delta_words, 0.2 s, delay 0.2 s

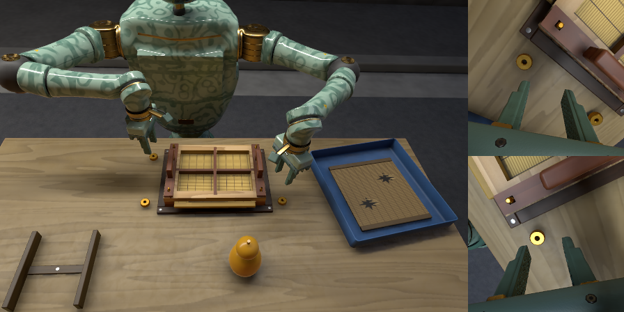R -220 709 641, 6 100 -2, -16 -1 -99, 40. L 183 710 544, -6 100 -2, -49 -1 87, 40. Base. Camera 800, 4 76 65, 100 -5 0

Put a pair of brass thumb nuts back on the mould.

R left 7 down 32 away 16 ccw 30 tipleft 3 L right 6 down 31 near 39 cw 26 tipright 3 B500500500
